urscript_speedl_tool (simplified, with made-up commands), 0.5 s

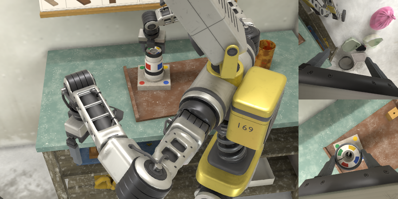R -2 1025 1379, 6 94 33, 98 0 -17, 78. L -170 782 643, 0 100 0, -49 0 -87, 110. Base. Camera 1216, -1 70 72, 100 2 0

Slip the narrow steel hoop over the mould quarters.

right: speedl(in_tool([-0.016, 0.001, 0.045, 0.00, 0.00, 0.00]), a=5)
right: rq_move(97)
left: speedl(in_tool([0.000, 0.000, 0.000, 0.00, 0.00, 0.00]), a=5)
left: rq_move(0)
set_base([0.000, 0.000, 0.000])
